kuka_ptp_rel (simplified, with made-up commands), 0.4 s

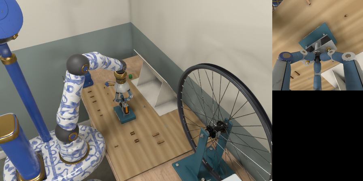R joints -19 19 10 111 -4 51 8, 424 193 141, -1 -1 -100, 91 40 -1, 13, tips 0 -15 133, 13 8 132, -12 7 132. Torso joints 582. Base. Camera 87 -810 1140, 29 69 -66, 90 -43 -4

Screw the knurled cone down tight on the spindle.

PTP_REL {A1 -6.65, A2 -0.34, A3 -8.05, A4 0.12, A5 3.51, A6 -0.36, A7 42.43}
GRIP(0.1)
